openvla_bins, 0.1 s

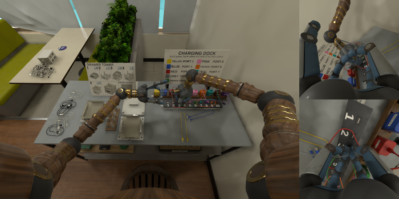R 257 8 1009, -9 60 80, 45 -69 57, 6, tips 0 -17 178, 13 1 179, 0 9 178, -11 -1 177. L 93 -39 799, 100 0 0, 0 81 -59, 0, tips 0 9 162, 116 0 177, 0 -9 162, -116 0 177. Base. Head 0 54. Camera 886, 0 -58 -81

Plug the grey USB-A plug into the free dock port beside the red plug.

128 130 130 128 128 128 0 128 128 128 128 128 128 128 128 128 128 128 128 128 128 128 128 128 128 0 128 128 128 128 128 128 128 128 128 128 128 128 128 128 128 128 128
